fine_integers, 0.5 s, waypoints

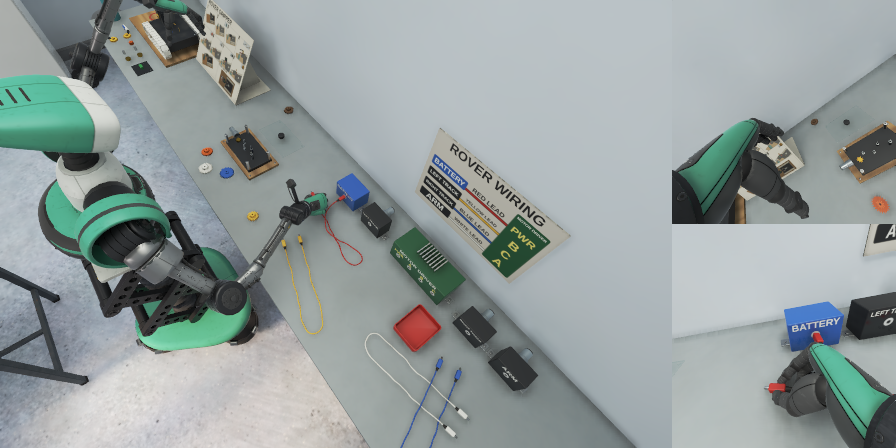R 613 -174 821, 28 65 -71, 92 -39 0, 2, tips 15 33 125, 16 57 126, 7 44 67, -10 40 60, -22 40 54. L 477 359 1234, 0 0 -100, -100 0 0, 96, tips 15 12 123, 21 -106 124, 4 -106 125, -13 -107 122, -28 -104 102. Base. Camera 195 -823 1911, 32 39 -86, 80 -60 3
61338,-17387,82058,-21383,-14231,-8883,230,1523,3322,12480,1594,5699,12588,656,4404,6729,-972,4049,6016,-2152,4013,5429,47667,35883,123363,22201,-22190,20,9600,1507,1203,12307,2108,-10567,12423,400,-10620,12530,-1253,-10690,12154,-2812,-10437,10222,0,0,0

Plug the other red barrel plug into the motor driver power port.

60852,-22256,89265,-22908,-12487,-9514,0,1523,4222,12180,1695,4798,12288,652,4394,6613,-968,4186,5871,-2151,4026,5311,47642,35888,123377,22202,-22193,25,9600,1507,1203,12307,2109,-10567,12423,400,-10620,12530,-1253,-10690,12154,-2812,-10437,10222,14,10,4
